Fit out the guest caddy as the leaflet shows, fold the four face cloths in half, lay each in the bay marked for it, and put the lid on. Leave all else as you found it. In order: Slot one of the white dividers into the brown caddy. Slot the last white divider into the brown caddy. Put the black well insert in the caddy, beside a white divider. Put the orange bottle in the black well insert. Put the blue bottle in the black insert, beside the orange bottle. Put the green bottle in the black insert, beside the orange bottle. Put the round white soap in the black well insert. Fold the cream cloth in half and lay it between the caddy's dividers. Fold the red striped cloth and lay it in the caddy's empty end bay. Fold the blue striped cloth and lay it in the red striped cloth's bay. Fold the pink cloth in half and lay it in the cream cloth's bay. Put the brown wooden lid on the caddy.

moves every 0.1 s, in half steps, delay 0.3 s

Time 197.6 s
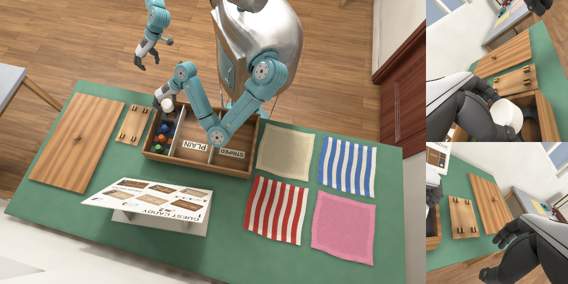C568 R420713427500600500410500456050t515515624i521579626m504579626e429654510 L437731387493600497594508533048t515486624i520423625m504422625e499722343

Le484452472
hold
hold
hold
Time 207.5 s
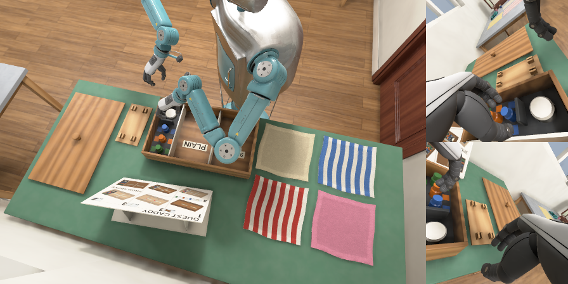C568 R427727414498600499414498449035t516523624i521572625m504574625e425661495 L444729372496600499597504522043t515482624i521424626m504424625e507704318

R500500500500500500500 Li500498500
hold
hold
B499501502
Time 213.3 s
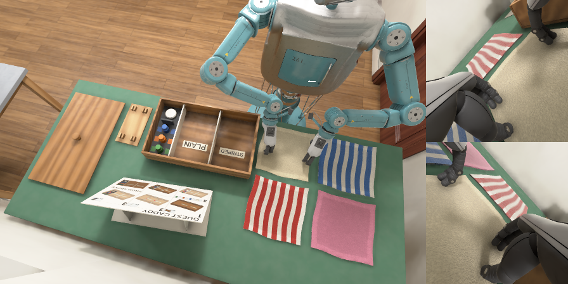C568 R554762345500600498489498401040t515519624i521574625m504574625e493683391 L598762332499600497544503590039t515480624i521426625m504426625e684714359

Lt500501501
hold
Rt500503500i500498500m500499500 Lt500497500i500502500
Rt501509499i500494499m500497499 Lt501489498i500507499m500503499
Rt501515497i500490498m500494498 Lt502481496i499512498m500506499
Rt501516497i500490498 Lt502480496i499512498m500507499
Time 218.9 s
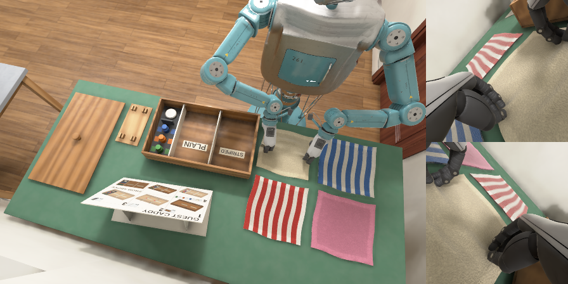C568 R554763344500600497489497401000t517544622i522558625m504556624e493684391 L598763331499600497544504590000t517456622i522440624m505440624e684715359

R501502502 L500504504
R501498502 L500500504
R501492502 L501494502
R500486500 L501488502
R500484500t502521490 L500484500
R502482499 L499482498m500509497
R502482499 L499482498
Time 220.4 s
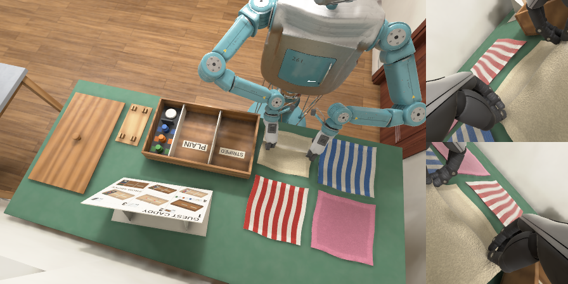C568 R554752344500600498489498401000t517545622i522558625m505556624e491678391 L598753331499600497544503590000t516456622i520441625m504443624e683712356

R500480500 L500482500
Ri498482492 L500490500
R500496500 Lt502477489i498518492
hold
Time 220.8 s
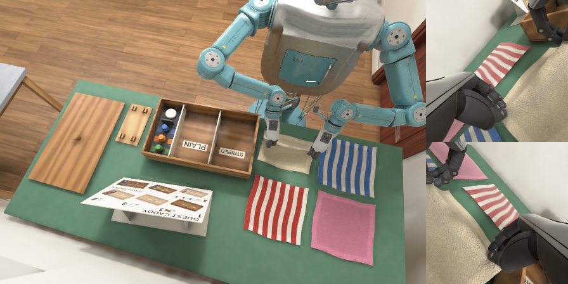C568 R554746345500600498489498401000t517545622i522558625m505556624e491674392 L598746331499600497544503590000t518456622i523441625m504446623e683710355

Li499519492
Lm501505498
R500496500 L500496500t502477488
R500490500 L500490500e500488493
R500480500 L499480498e499486491
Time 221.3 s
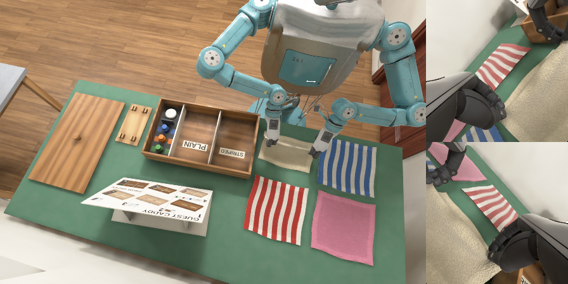C568 R554744344500600498489498401000t516545622i521558625m505555624e490673392 L598745331499600497544503590000t517455622i521441625m504446623e682709354

R500474500 L500474500
R500468500 L498466501
R500460500 L500460500502500499500
R503456501e497470502 L502456499
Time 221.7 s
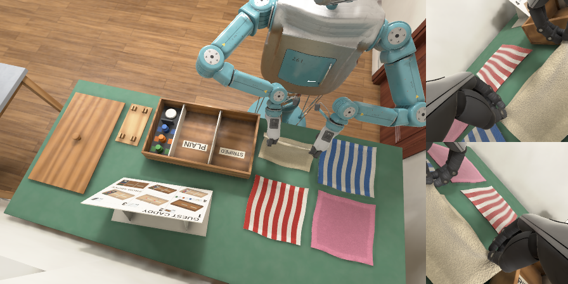C568 R554742344500600498489498401000t516545622i521558625m505555624e490671392 L598742331499600497544503590000t517455623i521441625m504446623e682708353

R505456501e500468500 L502456496
R510460501500504500500e509472495 L506460494500504500500
R514466504500510500500 L508464491500510500500
R522472506498516501500 L513470486500516500500
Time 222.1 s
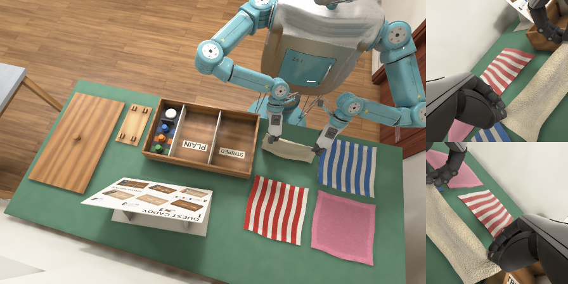C568 R554733345500600498489498401000t516545622i521558625m505555624e489667392 L598734331499600498544502590000t517455623i521441625m504446623e681705351

R527480507500520500500 L517478481501520502500
R532482507500520500500 L519482477501520502500
R533482509500522500500 L519482477500520500500
R533482509500522500500 L518482478500520500500
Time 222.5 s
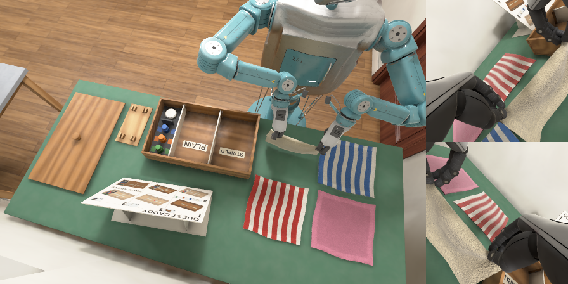C568 R558727346499600497481497402000t516545622i521558625m505555624e492662390 L600727329499600498552502586000t517455623i521441625m504446623e683701349

R533482509500520500500 L518482478500520500500
R535482508501520502500 L517484481500522500500
R536484507501520502500 L516484479500522500500
R536484507500520500500e550488478 L516484479500520500500
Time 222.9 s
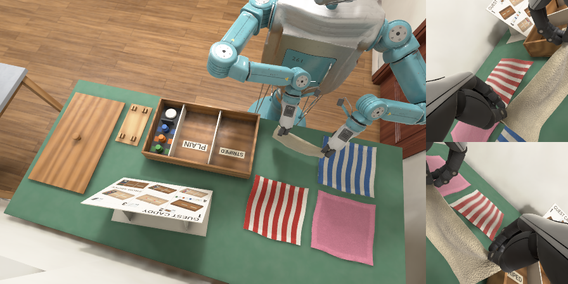C568 R564723347499600497466497406000t516545622i521557625m505556624e501661384 L604723324498600498564502577000t517455623i521441625m505446623e690696351

R536484507500522500500 L516482479500520500500
R536482507500522500500e555484482 L517482481500520500500
R538482506500520500500e557476486 L515482482501522502500
R537482504500520500500e554472490 L514484480501522502500
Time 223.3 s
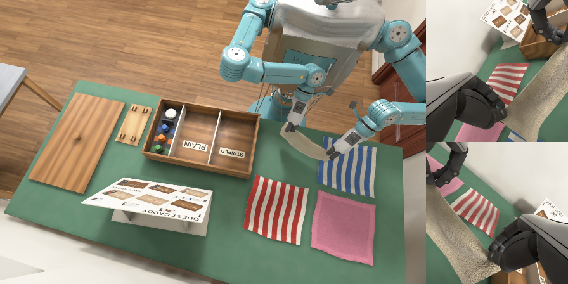C568 R572720349499600498453497412000t516545622i521557625m505556624e511660380 L607720320498600499574502567000t518455623i521441625m505446623e694693352

R537484504500520500500e552482491 L514484480500520500500
R537484504500520500500 L513482483500520500500
R537484504500520500500 L512484484500520500500
R534484503500518500500 L510486485500518500500
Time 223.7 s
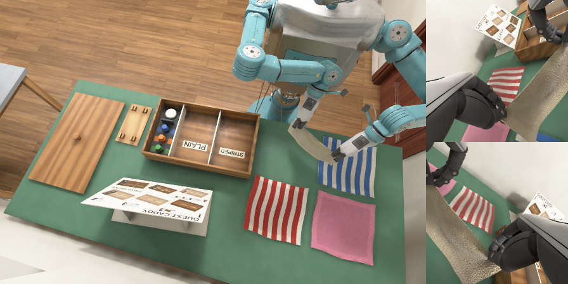C568 R579716350498600498440497420000t516545622i521557625m505556624e523655377 L610716316497600499584502554000t518455623i521441625m505447623e697690353

R529486502500516500500 L509486488500516500500
R524490502500512500500 L507488492500512500500
R520492502500510500500 L505492493500510500500
R513494502500508500500 L504496495500506500500
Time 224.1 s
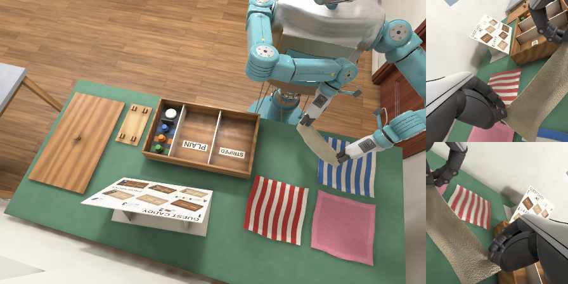C568 R587713351498600498430497429000t516545622i521557625m505556624e533654375 L613713313497600500590502543000t518455622i521441625m505447623e697688353

hold
hold
hold
hold
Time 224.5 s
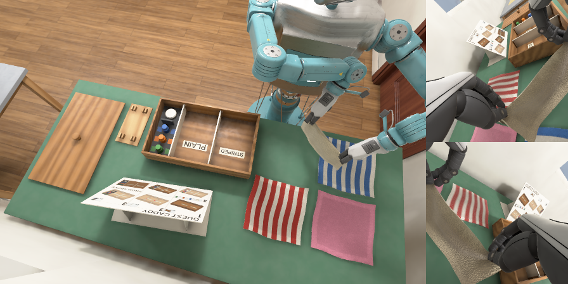C568 R590711351498600498425497434000t516545622i521557625m505556624e539654375 L614711312497600500593503537000t518455622i521441625m505447623e697687352

L500500500
R499500498
hold
hold
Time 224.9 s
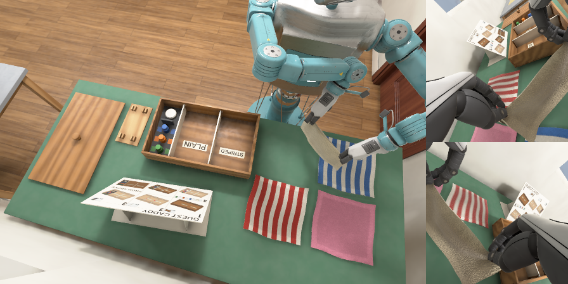C568 R590711351498600498425497434000t516545622i521557625m505556624e539654375 L614711312497600500593503537000t518455622i521441625m505447623e697687352

hold
hold
hold
hold
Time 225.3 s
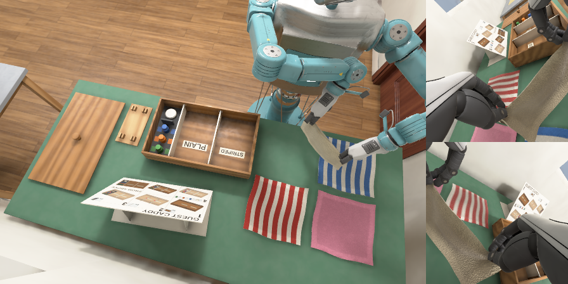C568 R590711351498600498425497434000t516545622i521557625m505556624e539654375 L614711312497600500593503537000t518455622i521441625m505447623e697687352

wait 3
B501500496
B503499487
B506498476
B508498464
B510498454
B512497445
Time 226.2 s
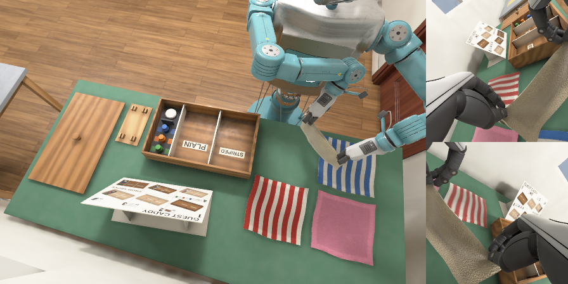C568 R587711351498600498423497436000t516545622i521557625m505556624e537654375 L610711311497600500594503535000t518455622i521441626m505447623e695687350

Lt500477488 B514496438
B515496431
B516495426
B517495423
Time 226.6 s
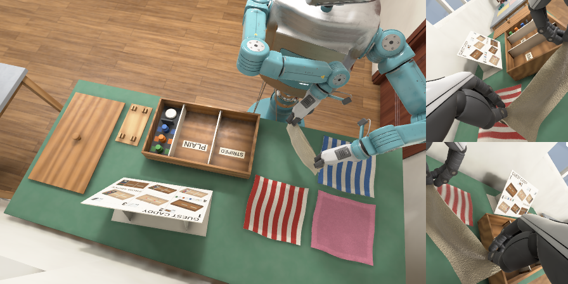C568 R571711350498600499415497448000t516545622i521557625m505556624e526654381 L587711307497600500598503521000t519455622i521441626m505447623e679687335

B518495422
B517495423
B516495425
B515496429
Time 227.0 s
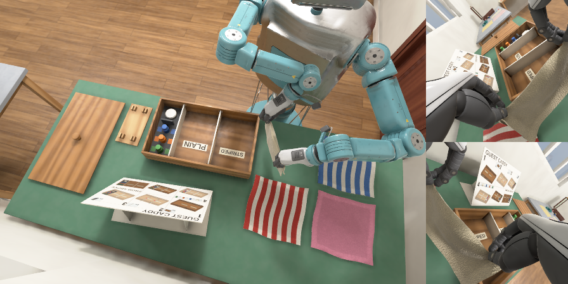C568 R545711354498600499405497468000t515545622i521557625m505556624e509654394 L552711308498600501600503498000t519455622i521440626m505448623e648687315

B515496435
B513497442
B511497450
B509498460
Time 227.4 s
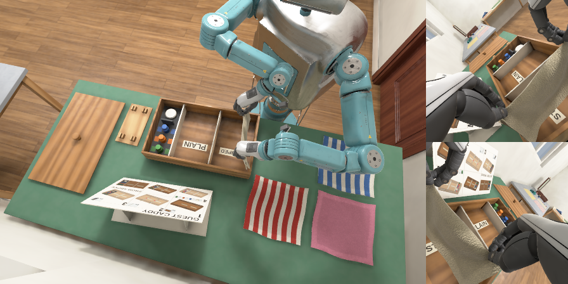C568 R521711363498600500401498490000t515545622i521557625m505556624e495655410 L518711317498600501597502476000t519455622i521440626m505448622e613687302

B506498471
B504499483
B501500493
hold
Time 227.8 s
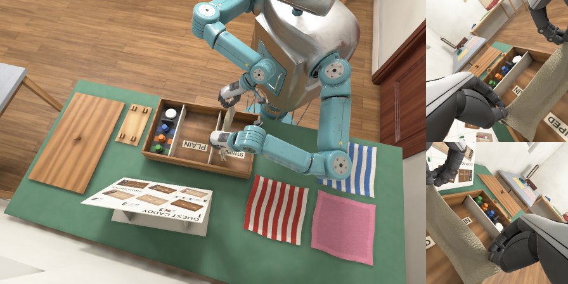C568 R507711371498600500400498504000t515544622i521556624m505556624e487655423 L497711326498600502593502462000t520454622i521440626m505448622e587687298

hold
hold
hold
hold
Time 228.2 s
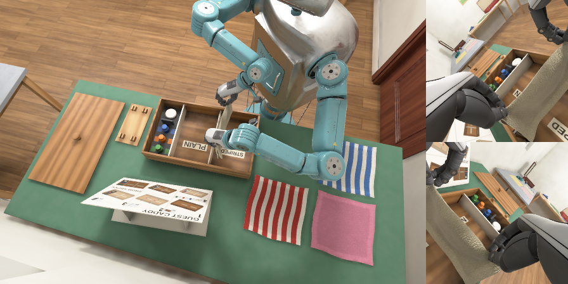C568 R506711373497600500400497506000t515544622i521556624m505556624e486655426 L495711328498600502592503460000t520454622i521440626m505448622e582687297

hold
hold
hold
hold
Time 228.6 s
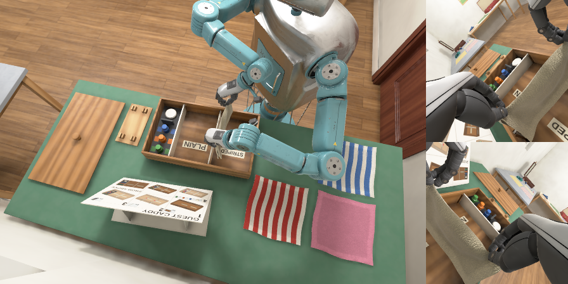C568 R506711373497600500400497506000t515544622i521556624m505556624e486654426 L495711328498600502592503460000t520454622i521440626m505448622e582687297

hold
hold
hold
hold
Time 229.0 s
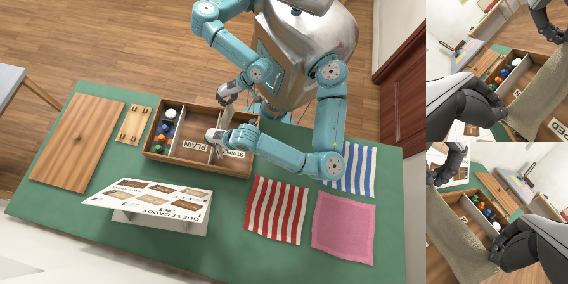C568 R506711373497600500400497506000t515544622i521556624m505556624e486654426 L495711328498600502592503460000t520454622i521440626m505448622e582687297

hold
hold
hold
hold
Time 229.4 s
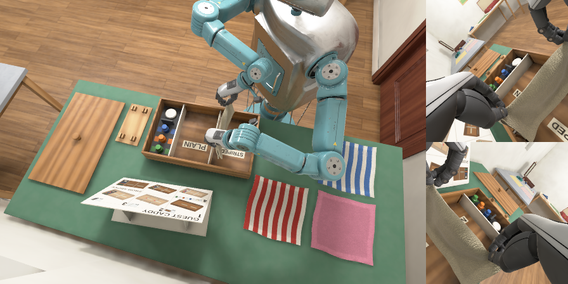C568 R506711373497600500400497506000t515544622i521556624m505556624e486654426 L495711328498600502592503460000t520454622i521440626m505448622e582687297

hold
hold
hold
hold
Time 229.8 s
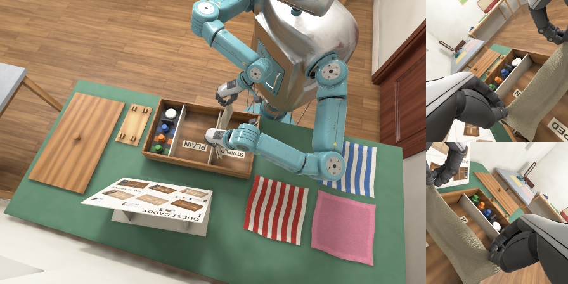C568 R506711373497600500400497506000t515544622i521556624m505556624e486654426 L495711328498600502592503460000t520454622i521440626m505448622e582687297

hold
hold
R500504500 L500504500
R499510498 L499510498
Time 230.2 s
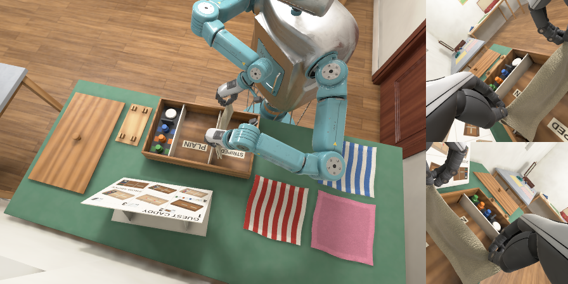C568 R506711373497600500400497506000t515544622i521556624m505556624e486654426 L495711328498600502592503460000t520454622i521440626m505448622e582687297

R499516498 L501516497
R499520498500498500500 L501520497
R499522498 L501522497
R498524497 L500524496498498501500
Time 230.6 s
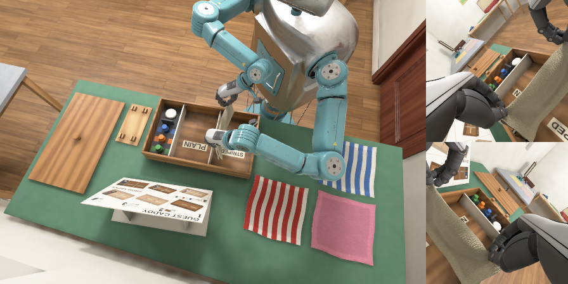C568 R506712372497600500400497506000t515544622i521556624m505556624e486655425 L495712328498600502592503460000t520454622i521440626m505448622e582687298

R495528496 L498528497
R492530498500498500500 L495530499
R486528499 L488528500
R479524503e487522510 L480524502
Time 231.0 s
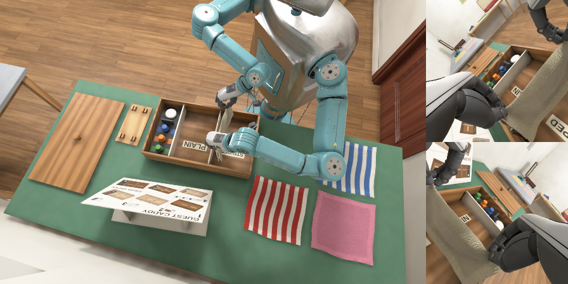C568 R505717372497600500400497505000t515544622i521556624m505556624e486658425 L495717327497600501592503461000t520454622i521440626m505448622e584689298

R471518505499500503500e483530514 L471518505501500502500
R464516509 L465516507
R459514510499500503500 L461512509500498504500
R459514510499500503500e481516523 L459514510
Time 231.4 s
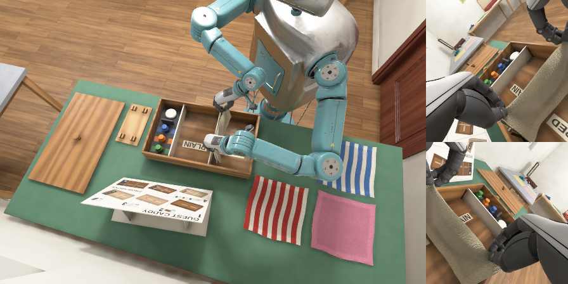C568 R502723372497600500400497505000t515544622i521556624m505556624e485661426 L492723327497600501592503461000t520454622i521440626m505448622e583692299

R461516509500500504500e481530523 L458516508500500504500
R461520509501500506500e482538522 L461520509503500505500
R461522509500500507500e486538520 L463522508504500507500
R464524509500500507500e488528519 L464524509502500508500
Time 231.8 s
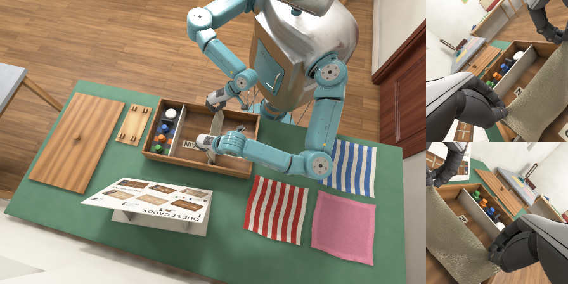C568 R494726374495600500400495505000t515544622i521556624m505556624e481665430 L484726329495600502592505462000t520454622i521440626m505448622e576694301

R467524507500500507500e492514514 L466524508501500506500
R467526507500500507500e495498507 L467526507501500506500
R469526506500500507500e495496507 L471526505502500508500
R472526507500500507500 L473528506504500507500i499521491
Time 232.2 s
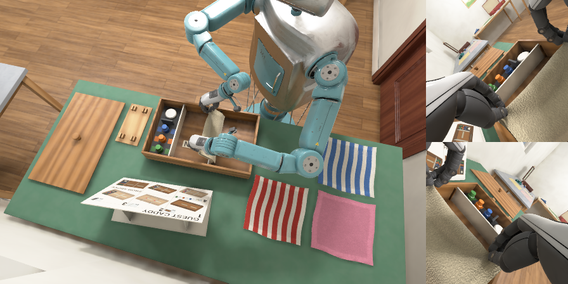C568 R486730375491600500401491504000t515544622i521556624m505556624e478672434 L476730331491600504592510462000t520454622i521440626m505448622e571697304

R475528505500500507500 L475528505503500505500
R476530507501500506500 L475528505501500506500
R478530506501500506500 L478530506501500506500
R480530505501500506500 L480530505501500506500
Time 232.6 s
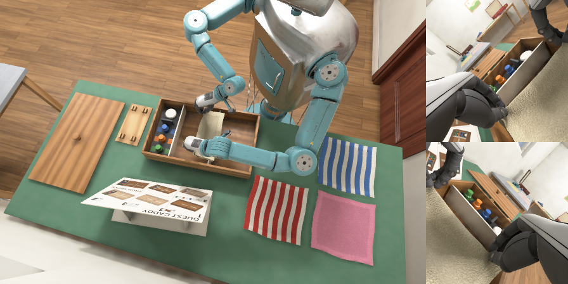C568 R479736377486599500401486504000t515545622i521556624m505556624e476673436 L469736332487599506591514462000t520454622i521440626m505448622e567701307

R481528504500500507500 L481528504502500508500
R484526505500500507500 L483526503
R486524504 L486526504503500505500
R484524505500500504500 L484524505
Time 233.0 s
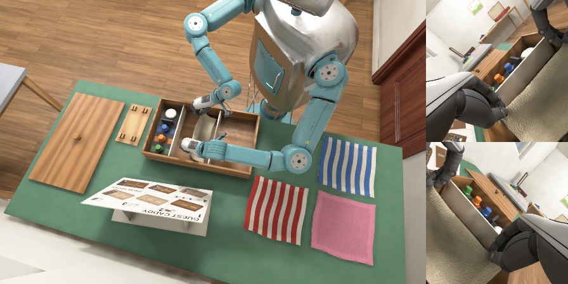C568 R475742378481598501402481504000t515545622i521556624m505556624e476676437 L465742333483598507591519462000t520454622i521440626m505448622e565704310

R484524505 L483524503502500503500
R486526504499500503500 L486524504
R486524504 L486524504499500503500
R486522504499500503500 L488524503499500503500
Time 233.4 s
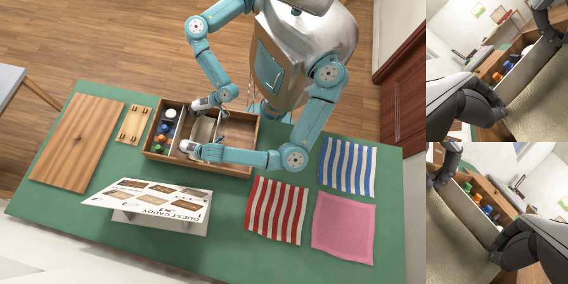C568 R471747379477597501403477504000t515545622i521556624m505556624e476679437 L461747334480598509590522462000t520454622i521440626m505448622e563707312

R488522503 L488522503
R489522502501500502500 L489520502501498502500
R489518502 L489518502
R492516502499500503500 L490516503501500502500
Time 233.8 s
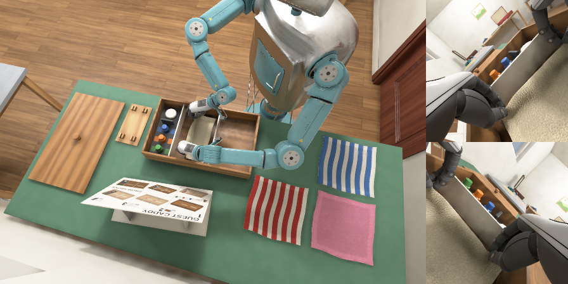C568 R468752379476597501403476505000t515545622i521556624m505556624e476682438 L458752334478597509590524462000t520454622i521440626m505448622e561709315

R492514502 L492514502
R494512501 L492512502501500502500
R494510501 L494510501
R496508500 L496510500
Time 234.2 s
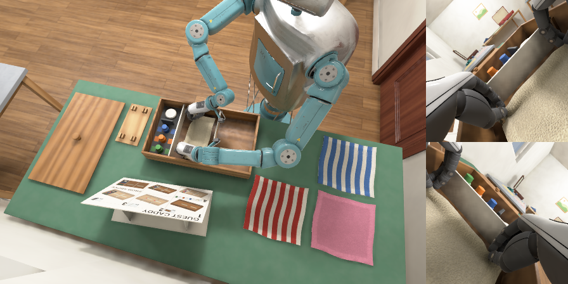C568 R466756380475597501403475505000t515545622i521556624m505556624e477684438 L456756335477597509589525463000t520454622i521440626m505448622e559711317

hold
R498502501
hold
hold
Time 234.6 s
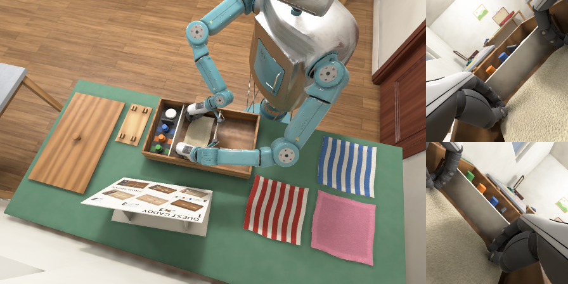C568 R465758380475597501403475505000t515545622i521556624m505556624e477685439 L455758335476597510589525463000t520454622i521440626m505448622e558711319

hold
R500500500501500502500
Ri499484493 Lt499478489i499520491
Rt502513494i499490496m500497498 Lt498487494i499514494m500499500
Rt501496500i500501499m500504500 Lt496505500i500503498m499492502
Rt500484502i500509501m500509501 Lt495517502i500495500m499487503
Rt500482502i500510500m500510501 Lt495520502i500494500m499486503
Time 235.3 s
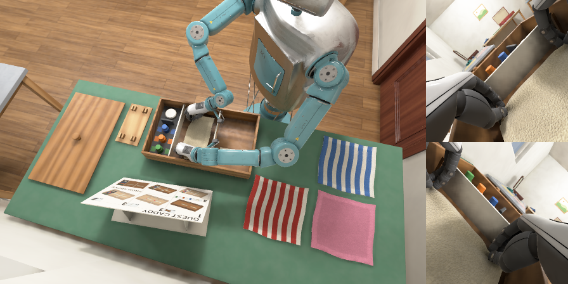C568 R465758380474597501404474504000t515545622i521556625m505556624e477686439 L455758335476597510589526463000t520454622i521440626m505448622e558711319

Rt500483502i500509501 Lt496520502i500493500m500488502
Rt500488501i500504500 Lt497515501i500497500m500496500
Rt500491501 Lt498512501
Rt499492501i500499500 Lt498509501m500502500
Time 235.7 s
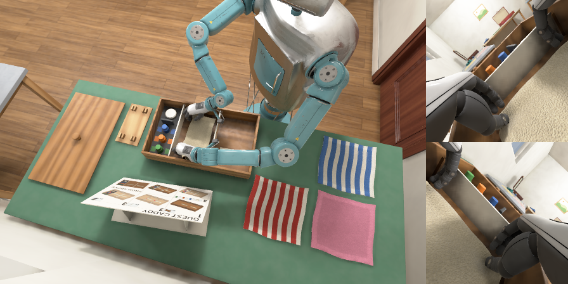C568 R465758380474597501404474505018t515532623i521565625m504565625e477686439 L455758335476597510589526463017t516467623i521435625m504435625e558711319

R502498499m500499500 L502500499m500501500
R502494499 L502496499t498505501
R504488500t498495501 L503490498
R504484500501500497500t498497501 L503484498t499502501
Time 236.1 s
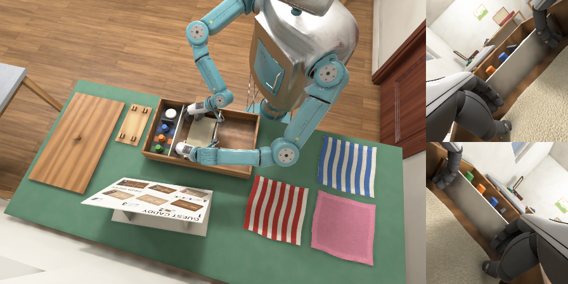C568 R465757380474597501404474505026t516526624i521567625m504567625e477685439 L455757335476597510589526463027t515476624i521434625m504433625e558711319

R503478498t498500501 L503476498t499500500
R502470499t500505500 L503470498499502498500t500496500
R502462499500500496500t501506499 L504464500497502495500t501494499
R502458499500498493500t501505499 L503458501498500492500t501494500
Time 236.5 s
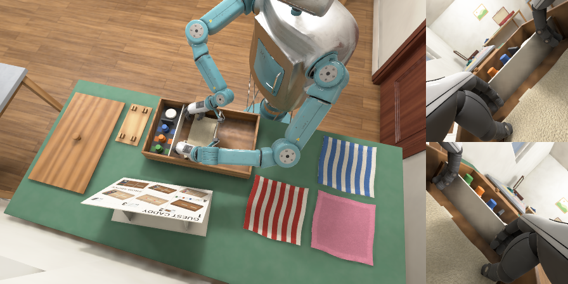C568 R466755380475597501403475504030t515521625i521566625m504566625e476684439 L456755335476597510589525463031t514480625i521434625m504433625e559711318

R502452499500500488500e488466511 L502452499497500490500
R502446499500500488500i500501500m500501500e488462511 L502448499496500489500
R495448496500496488500e487464517 L501450497496496489500
R487458494500490488500t500499500i500502500m500502500e487470521 L501458495496490489500t501501500i500499500m500499500
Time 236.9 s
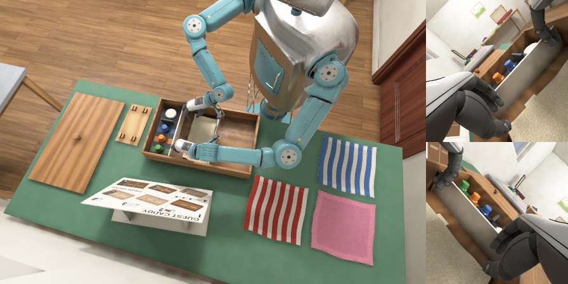C568 R466747380478598501402478504025t515527624i521566625m504566625e475680440 L456747335480598508590521462025t514474625i521434625m504433625e558708316

R476466491500484488500 L503464489496482489500
R470470487500478488500t500498500i500502500m500502500 L505468485496476489500t500502500i500498500m500498500
R464474486500474488500 L506474483498474489500e497476488
R462478483501472490500t500498500i500502500m500502500 L508480482498474489500t500502500i500498500m500498500e498480489
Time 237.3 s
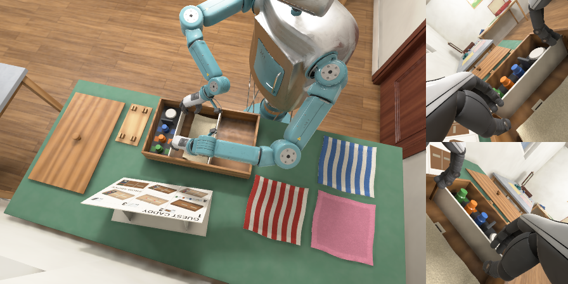C568 R465737378487599501401487499026t515527624i521567625m504567625e472673443 L457738334488599504593513466025t515473625i521433625m504433625e555702314

R462484483502472492500 L508484482498474492500i500498500e499486494
R462486483500472493500t500498500i500502500m500502500 L507486484499472494500t500502500m500498500
R463490480500472496500 L507490484500472496500t500502500i500498500
R462492478499472498500t500497500i500502500m500502500 L508492486499472498500m500498500
